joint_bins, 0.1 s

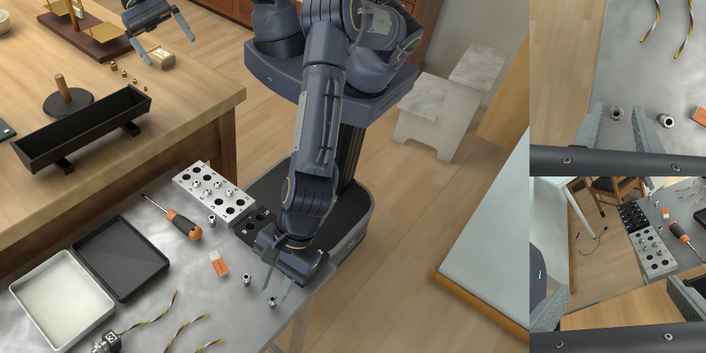R joints 6 24 -16 103 42 74 66, 435 -181 263, 4 83 -56, 96 -19 -22, 110. L joints -6 65 -48 67 45 37 141, 662 362 68, 36 2 -93, 8 -100 1, 32. Torso joints 539. Camera 968 593 787, -52 -45 -73, -67 74 3

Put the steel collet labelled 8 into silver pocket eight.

128 128 128 128 128 128 128 255 129 129 129 128 129 126 127 75 128
